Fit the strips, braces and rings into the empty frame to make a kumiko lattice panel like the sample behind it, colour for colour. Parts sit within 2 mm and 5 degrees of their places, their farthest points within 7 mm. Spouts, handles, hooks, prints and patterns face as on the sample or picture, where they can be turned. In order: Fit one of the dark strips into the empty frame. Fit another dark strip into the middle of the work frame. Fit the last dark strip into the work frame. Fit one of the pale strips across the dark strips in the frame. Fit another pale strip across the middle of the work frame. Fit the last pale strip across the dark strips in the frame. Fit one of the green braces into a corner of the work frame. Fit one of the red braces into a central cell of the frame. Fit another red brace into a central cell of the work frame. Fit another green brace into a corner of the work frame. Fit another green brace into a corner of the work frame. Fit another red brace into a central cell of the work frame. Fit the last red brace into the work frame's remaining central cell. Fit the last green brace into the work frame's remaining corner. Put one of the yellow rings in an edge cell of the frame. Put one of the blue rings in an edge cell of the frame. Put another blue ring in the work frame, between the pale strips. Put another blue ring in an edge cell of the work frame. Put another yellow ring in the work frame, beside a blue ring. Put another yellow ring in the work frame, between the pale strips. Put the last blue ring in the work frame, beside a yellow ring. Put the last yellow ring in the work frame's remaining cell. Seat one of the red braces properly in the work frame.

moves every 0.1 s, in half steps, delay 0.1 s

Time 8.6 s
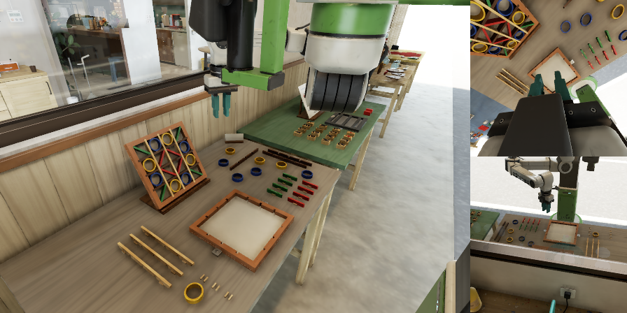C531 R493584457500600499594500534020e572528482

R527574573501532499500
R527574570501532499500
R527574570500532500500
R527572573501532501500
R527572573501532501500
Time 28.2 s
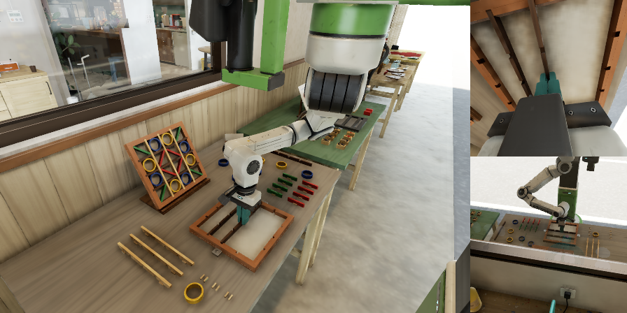C531 R511658411500600500581500441006e575591463

R500516500
R500514500
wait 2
R500504500500500500510
R500502500500500500509e504504496
R500500500
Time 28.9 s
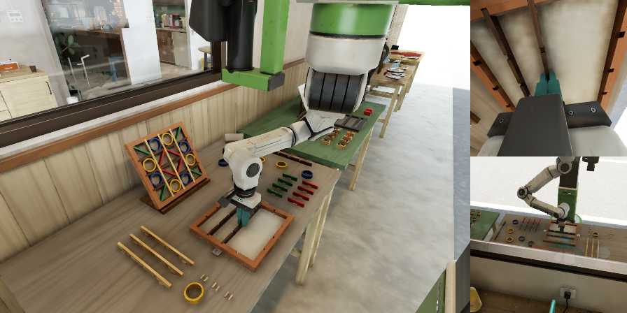C531 R511659411500600500581500441006e575591463

hold
hold
R500496500
R500480500
R502464504500502500505
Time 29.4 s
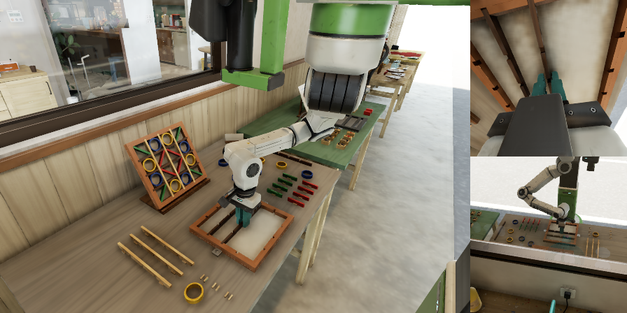C531 R511659411500600500581500441015e576591463

R512460522500510500500e524480506
R525466543500520500500e554472502
R537472568500530500500e582458498
R545480587500536500500e596448492
R551488598500538500500e601444483
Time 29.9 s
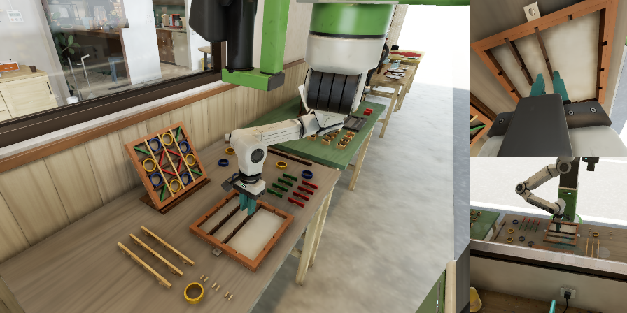C531 R517650422500600500570500428020e591582463

R552494599500536500500e591450474
R550496598500536500500e581456470
R550498598500538500500e570464467
R552500596500538500500e561468467
R550500598500538500500e550474470
